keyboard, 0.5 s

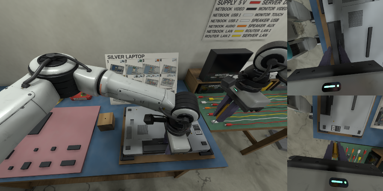R 315 372 248, 0 100 0, -5 0 100, 17. L 98 457 158, 0 100 0, -5 0 100, 32. Base. Head 0 45. Camera 1336, 0 71 71, 100 0 0

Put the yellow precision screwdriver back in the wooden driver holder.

R> x17 L> d1 r1 z8
